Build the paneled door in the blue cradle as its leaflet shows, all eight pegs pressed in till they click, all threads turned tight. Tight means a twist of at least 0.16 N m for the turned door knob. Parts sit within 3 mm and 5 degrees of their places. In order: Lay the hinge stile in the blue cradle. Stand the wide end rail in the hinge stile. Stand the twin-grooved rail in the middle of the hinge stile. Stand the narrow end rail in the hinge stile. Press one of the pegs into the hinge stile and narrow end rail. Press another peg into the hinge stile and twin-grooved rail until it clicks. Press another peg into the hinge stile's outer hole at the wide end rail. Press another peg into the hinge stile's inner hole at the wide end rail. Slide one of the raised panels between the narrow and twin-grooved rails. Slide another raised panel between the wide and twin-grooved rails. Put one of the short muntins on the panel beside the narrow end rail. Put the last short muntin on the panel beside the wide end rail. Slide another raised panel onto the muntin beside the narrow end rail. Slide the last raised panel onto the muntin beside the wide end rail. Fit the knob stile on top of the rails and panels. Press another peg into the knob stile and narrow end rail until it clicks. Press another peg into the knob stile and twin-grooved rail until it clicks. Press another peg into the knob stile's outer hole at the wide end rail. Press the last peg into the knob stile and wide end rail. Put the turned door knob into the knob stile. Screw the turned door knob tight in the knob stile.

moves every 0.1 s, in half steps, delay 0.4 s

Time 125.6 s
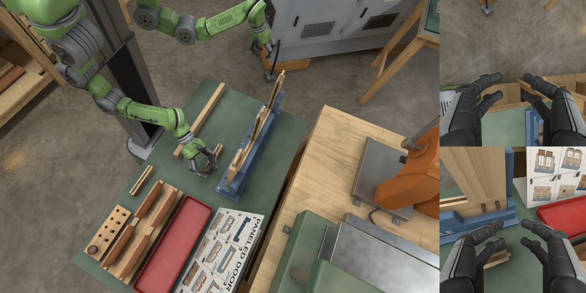C565 R490721326550565443428494431029t518477647i518522646m482522647r482478646e389695392 L556701472534594510583475449034t519525646i518475646m482474647r482525647e465674474

R457478473524528501500
R457476473524530501500
R457474473526530500500
R459472471526530500500
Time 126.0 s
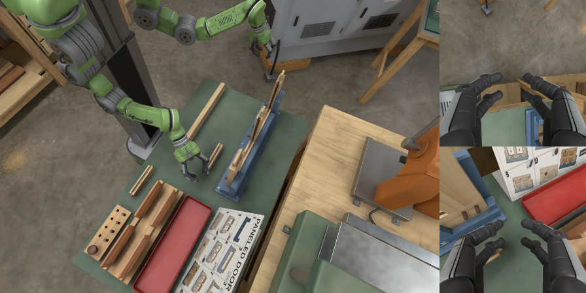C565 R482718321539575447415507447029t518477647i518522646m482522647r482477646e392693391 L556701472534594510583475449034t519525646i518475646m482474647r482525647e465674474

R457472473524530501500
R456474474523528500500
R454478475523528500500
R454480475524530501500
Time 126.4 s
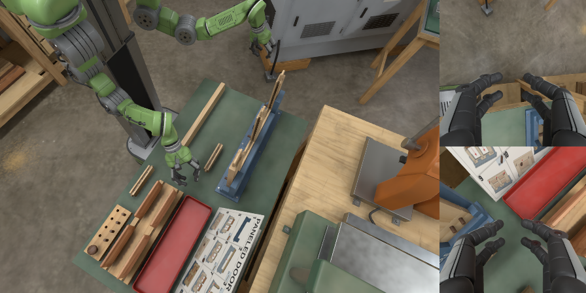C565 R472713315529584454406516469029t518477647i518522646m482522647r482477646e397691388 L556701472534594510583475449034t519525646i518475646m482474647r482525647e465674474

R451484478524530501500
R449490482523530500500
R446498484523530500500
R442504485523530500500
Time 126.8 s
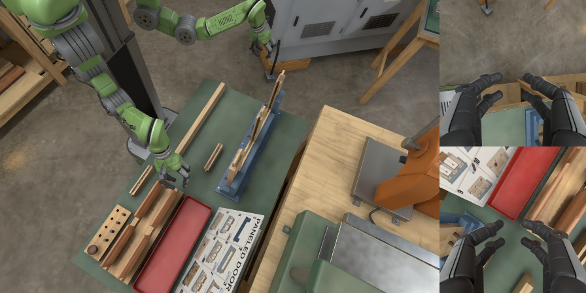C565 R463708310521591465402520493029t518477647i518522646m482522647r482477646e402687383 L556701472534594510583475449034t519525646i518475646m482474647r482525647e465674474

R437512486523530500500
R437518489523528500500
R441520494521526501500
R449518495517522502500
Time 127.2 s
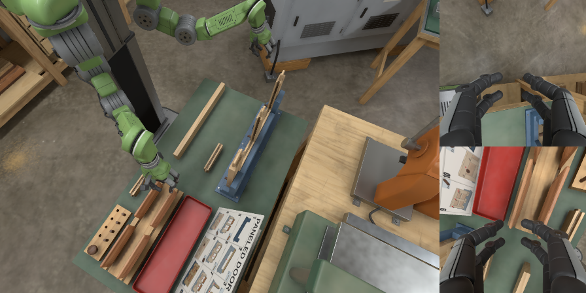C565 R452707306515596477404519518029t518477647i518522646m482522647r482477646e404682378 L556701472534594510583475449034t519525646i518475646m482474647r482525647e464674474

R461514496511516501500
R475508497507510502500
R487504500
hold
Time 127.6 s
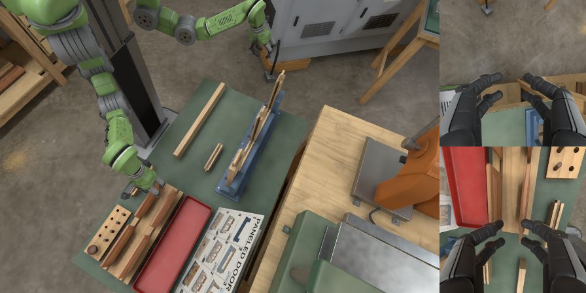C565 R439711304512599490410515540029t518477647i518522646m482522647r482477646e402680375 L556701472534594510583475449034t519525646i518475646m482474647r482525647e465674474

R498500501500500500500
hold
R498502501
R500508500
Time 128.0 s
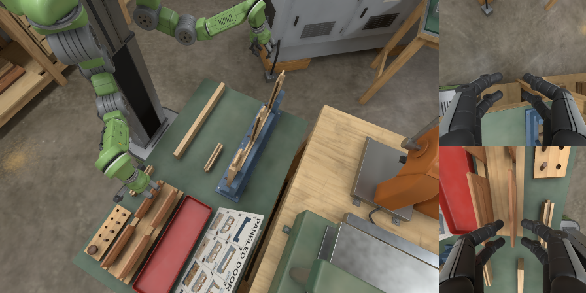C565 R435713304511599494412512546029t518477647i518522646m482522647r482477646e402679374 L556701472534594510583475449034t519525646i518475646m482474647r482525647e465674474

R503516497
R505530496
R503542497
R503544500500500500500
R500538500t500503500i500498500m500497500r500503500
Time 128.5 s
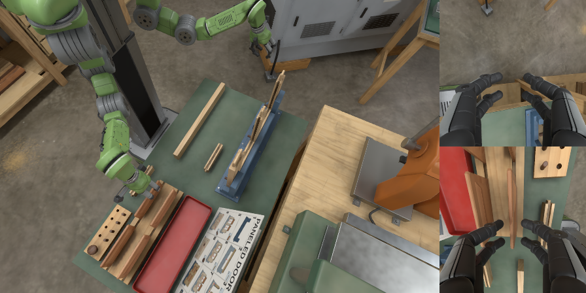C565 R435714304511599494412512546029t518477647i518522646m482522647r482477646e402680374 L556701472534594510583475449034t519525646i518475646m482474647r482525647e465674474

R498526501t500505500i500495500m500495500r500505500
R498514501t500505500m500495500
Rt500505500i500495500m500495500r500505500
R498500501t500505500i500495500m500495500r500505500
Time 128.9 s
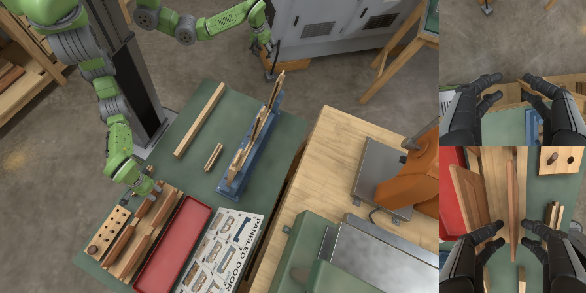C565 R436722303511599495412512546029t518477647i518522646m482522647r482477646e402684374 L556701472534594510583475449034t519525646i518475646m482474647r482525647e465674474

Rt500505500i500495500m500495500r500505500
Rt500503500i500495500m500495500r500505500
R498500501t500502499i500498499m500497499r500502499
R498496501t500515493i500480491m500479490r500520491
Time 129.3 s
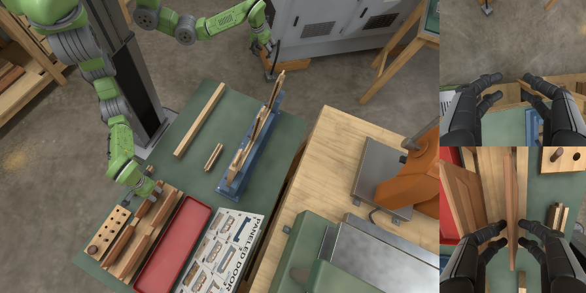C565 R436726303511599495412512546017t518484647i518517646m482517647r482483647e402686375 L556701472534594510583475449034t519525646i518475646m482474647r482525647e464674474

R498476501t500527485i500464478m500463477r500536478
R498450501t500533479i500456468m500455467r500544468
R500430500t500533478i500455466m500455466r500544467
R500426500m500454466
R498450501t500532479r500543468
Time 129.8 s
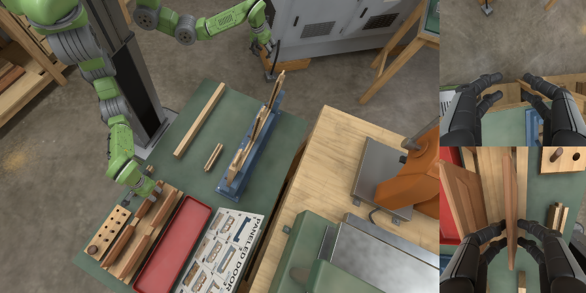C565 R436726303511599495412512546012t518486647i518514646m482514647r482486646e401686375 L556701472534594510583475449034t519525646i518475646m482474647r482525647e465674474

Rm500454465
hold
hold
hold
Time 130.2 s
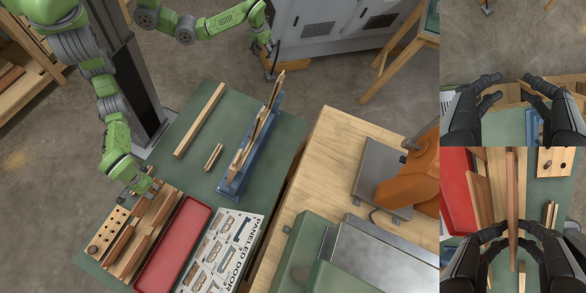C565 R436713303511599494412512546009t518489645i518514646m482513646r482488645e402680373 L556701472534594510583475449034t519525646i518475646m482474647r482525647e464674474

hold
R498498504
hold
hold
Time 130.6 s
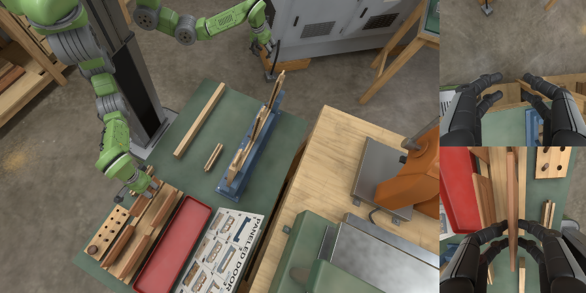C565 R436711303511599495412512546009t518489645i518514646m482513646r482488645e402678372 L556701472534594510583475449034t519525646i518475646m482474647r482525647e465674474

Rt500531480i500454465
hold
R501496502
R508490504499500498500e501486502 Le500502500
R519480508499502496500e501482504 Le502504499
R536468512498504494500
R552458517497504490500
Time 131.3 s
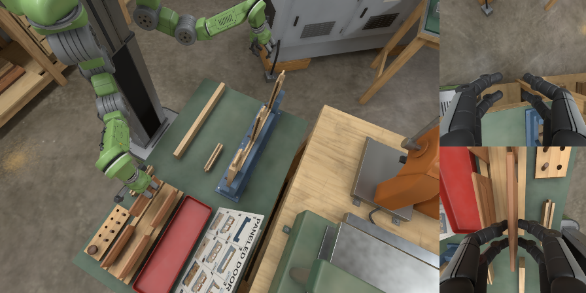C565 R436711303511599495412512546009t518489645i518514646m482513646r482488645e402678373 L556701472534594510583475449034t519525646i518475646m482474647r482525647e464674474

R567446523494506487500
R577440528496508485500
R582442534496508485500
R584446540499508486500
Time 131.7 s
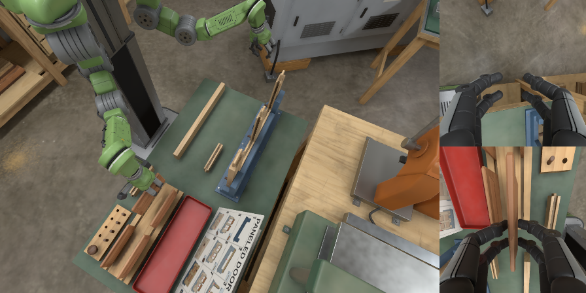C565 R442706305514599494413515548009t518489645i518514646m482513646r482488645e403676373 L556701472534594510583475449034t519525646i518475646m482474647r482525647e465675474

R585452547499508486500
R584458553501508486500
R582466560503510487500
R577472566503510487500
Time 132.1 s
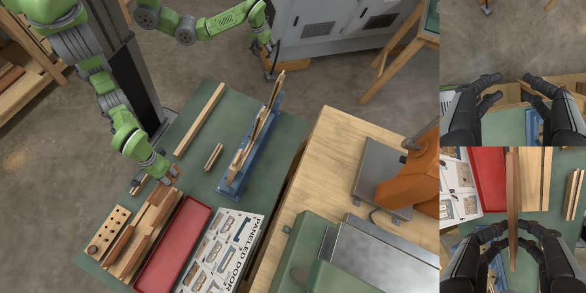C565 R457696310522597490418524551009t518489645i518514646m482513646r482488645e407674372 L556701472534594510583475449034t519525646i518475646m482474647r482525647e465675474

R573480575502508490500
R568484581505508493500
R563488588506508495500
R559490589507506497500
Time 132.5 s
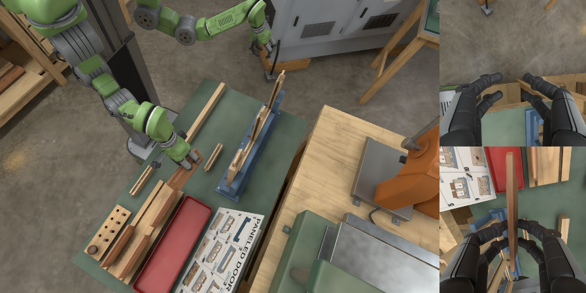C565 R478687323531594488425532558009t518489645i518514646m482513646r482488645e413674372 L556701472534594510583475449034t519525646i518475646m482474647r482525647e465675474

R556490591507504499500
R554486593508502501500
R554478590508498504500i500454464r500542469
R556474586505496506500
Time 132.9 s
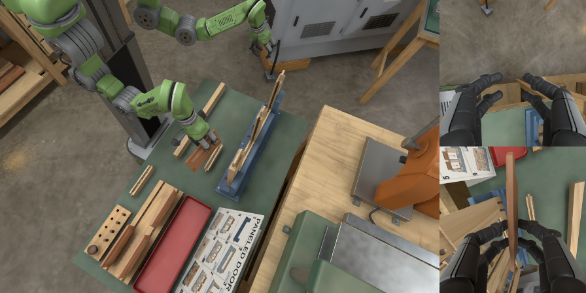C565 R493684341534593489430533563009t518489645i518514646m482513646r482488645e419675376 L556701472534594510583475449034t519525646i518475646m482474647r482525647e465675474

R561466582505494509500
R566458575503492510500
R571450566502490512500
R575448558502488512500
